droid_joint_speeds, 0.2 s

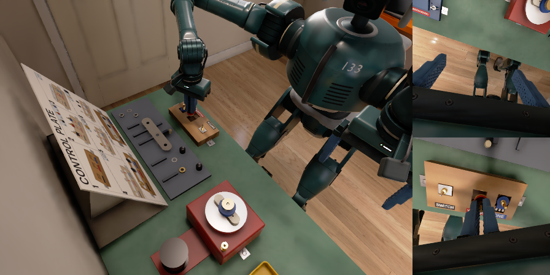R joints 116 64 -114 124 -81 84 -142, 369 -259 70, 0 -1 -100, 34 -94 1, 8. L joints 149 42 -123 97 -48 97 -135, 403 223 295, 0 0 -100, 0 -100 0, 110. Torso joints 255. Base. Camera 762 209 678, -45 -44 -78, -74 67 5

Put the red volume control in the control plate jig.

[-0.11, -0.04, 0.01, 0.04, -0.09, -0.05, -0.52, 1.00, 0.00, 0.01, 0.00, 0.01, 0.00, 0.00, 0.00, 0.00, 0.000, 0.000, 0.000, 0.00]
